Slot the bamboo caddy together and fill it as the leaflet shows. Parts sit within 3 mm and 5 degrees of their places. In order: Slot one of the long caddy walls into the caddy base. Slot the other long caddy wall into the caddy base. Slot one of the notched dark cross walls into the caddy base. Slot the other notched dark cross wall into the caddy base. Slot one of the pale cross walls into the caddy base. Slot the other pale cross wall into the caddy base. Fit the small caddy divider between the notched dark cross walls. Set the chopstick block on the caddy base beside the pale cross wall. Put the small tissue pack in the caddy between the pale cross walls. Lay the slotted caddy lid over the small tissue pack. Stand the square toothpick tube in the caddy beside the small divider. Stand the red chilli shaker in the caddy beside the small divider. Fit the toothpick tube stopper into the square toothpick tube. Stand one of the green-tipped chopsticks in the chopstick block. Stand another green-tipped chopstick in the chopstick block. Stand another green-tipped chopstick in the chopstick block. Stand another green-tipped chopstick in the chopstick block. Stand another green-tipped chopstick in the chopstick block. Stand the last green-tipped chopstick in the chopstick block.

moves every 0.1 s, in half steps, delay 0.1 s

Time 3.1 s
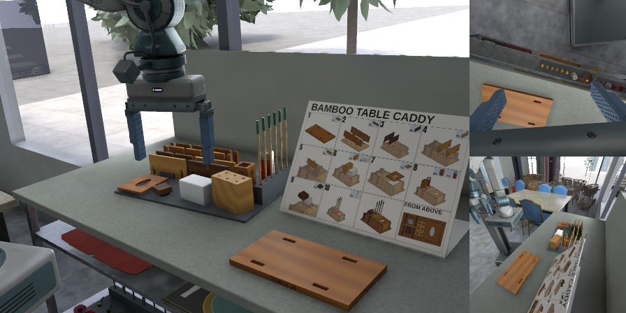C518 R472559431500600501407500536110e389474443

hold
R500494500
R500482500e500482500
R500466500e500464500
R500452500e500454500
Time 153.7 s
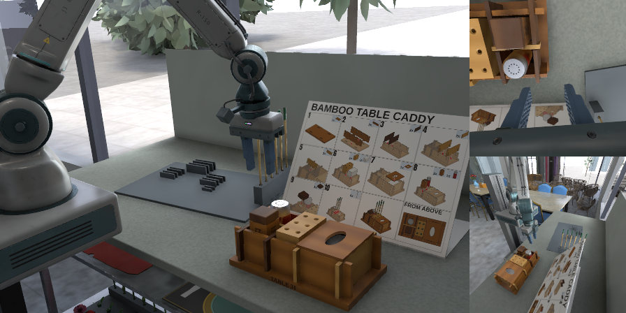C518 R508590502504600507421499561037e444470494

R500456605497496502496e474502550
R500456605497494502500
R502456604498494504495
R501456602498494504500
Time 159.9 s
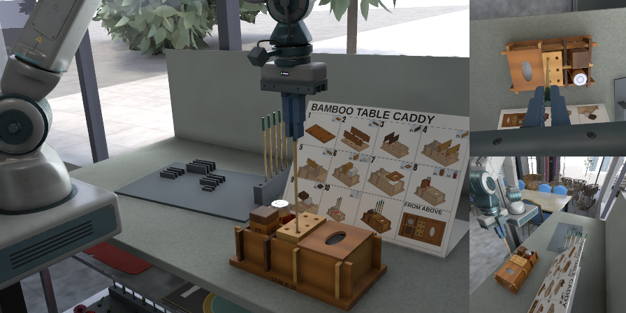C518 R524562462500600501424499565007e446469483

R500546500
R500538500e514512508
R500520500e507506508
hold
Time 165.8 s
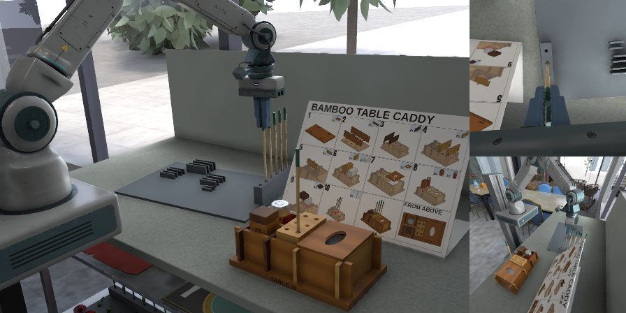C518 R513582558499600500416499555006e443483523

R500462500
R499446498
R501444497
R502440496
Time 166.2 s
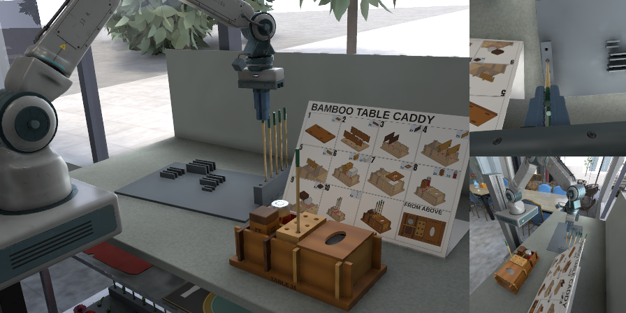C518 R513575558499600500416499555006e441481521

R503434486
R508438455501494502500e486474473
R515446423501490502500e491470461
R518464403500488500500
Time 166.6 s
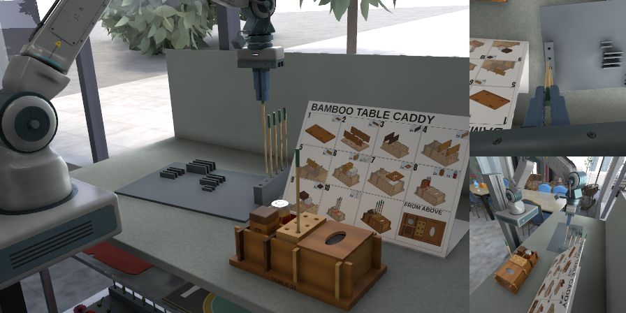C518 R513562554499600501415499553006e438476517

R519478393500486500500
R519484388500486500500
R521484387500486500500
R522484389500486500500
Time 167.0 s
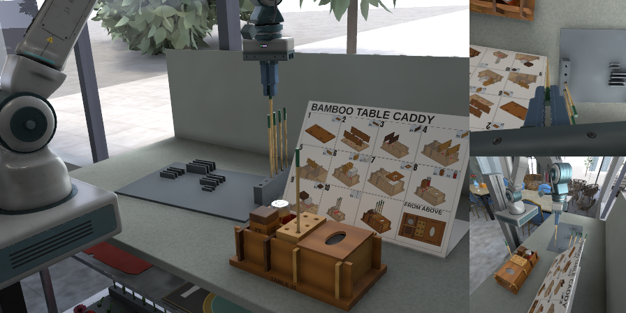C518 R518556531499600501411499545006e438470506

R520486390498486501500
R520484390498486501500
R519484388500486500500
R521484387499486498500
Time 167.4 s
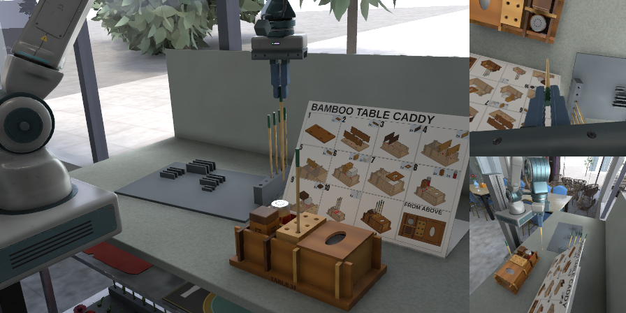C518 R522553508499600501406499535006e439468496

R521486387499486498500
R521486392500486500500
R519488393500486500500
R519508407500488500500
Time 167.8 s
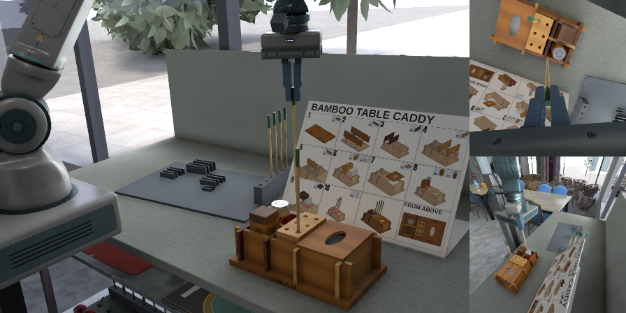C518 R526550484499600501403499525006e442467487

R512530427500490500500
R508542460
R503538486
R499524498
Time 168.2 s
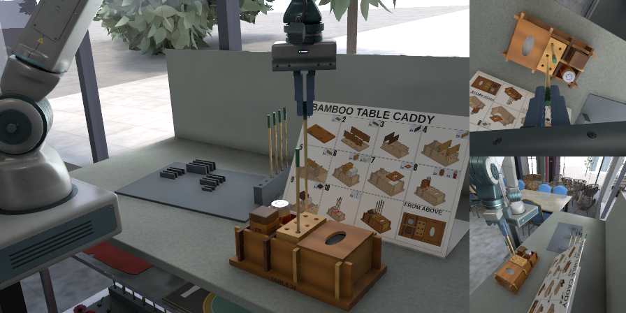C518 R529554468499600502402499518006e447469482

hold
R500500500
hold
R501502502500500500507
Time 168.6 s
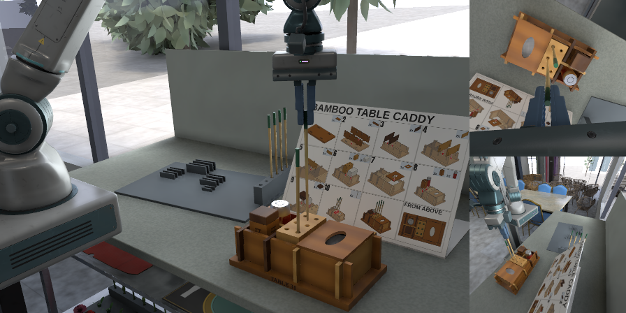C518 R529557468499600501402499518006e448470482

R498508501
R497516499499500498500
R497522499
R498526501
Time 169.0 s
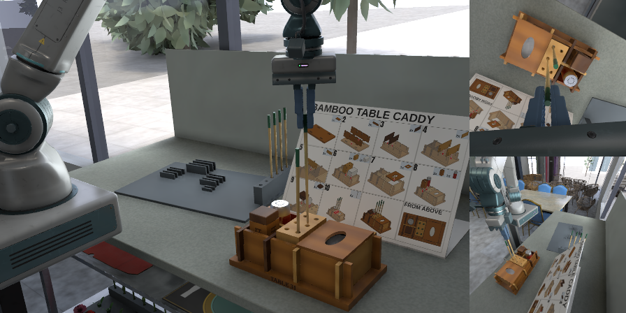C518 R529560468500600501402500518007e448470482

R500538500e512510509
R500548500
R500546500
R500536500
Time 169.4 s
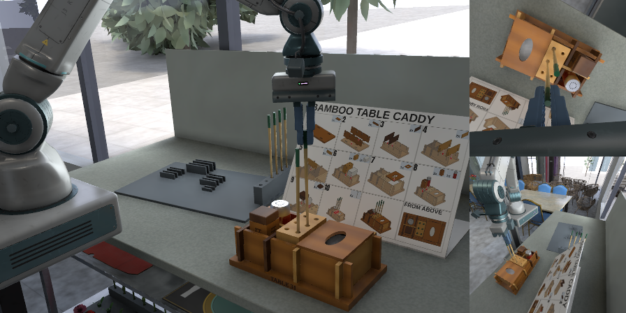C518 R529568468500600501402500518007e450472483

R500520500
R498508501
hold
hold
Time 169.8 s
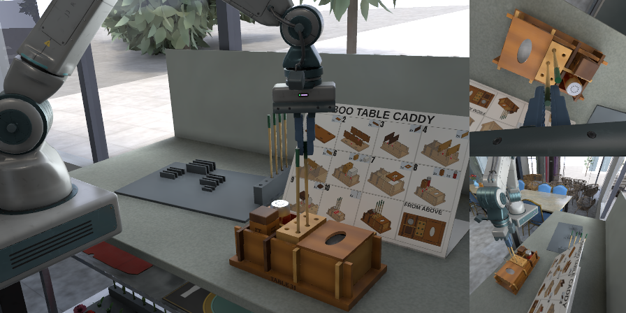C518 R529572468500600501402500518007e452473483

R502506499500500500509
R502510499
R500508500
R500502500500500500509
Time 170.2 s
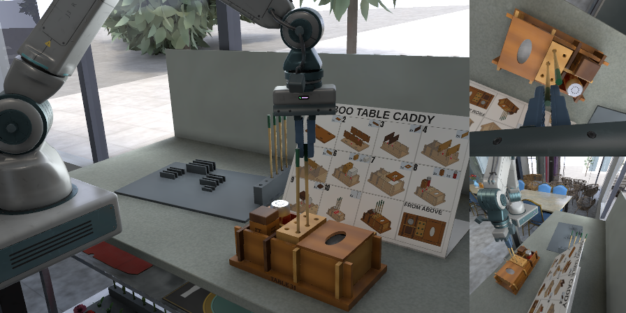C518 R529573468500600501402500518007e453474483

R500500500500500500509
R500500500500500500512
hold
hold
